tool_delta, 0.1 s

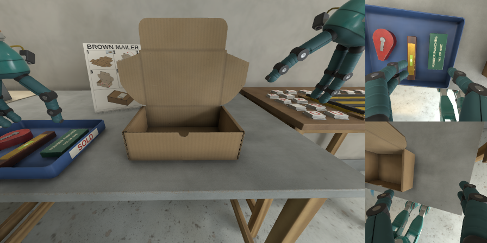R 251 59 293, -34 93 16, 94 31 17, 126, tips 0 -75 145, 12 75 147, -12 74 147. L -337 125 273, 0 100 7, 100 -1 7, 81, tips 0 53 146, 12 -45 147, -12 -44 147. Base. Head 0 26. Camera 221, 0 44 90, 100 0 0

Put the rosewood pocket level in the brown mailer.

R500500500t500501500i500500500m500500500 L498462505501494503482t500491500i500512500m500512500 E500500
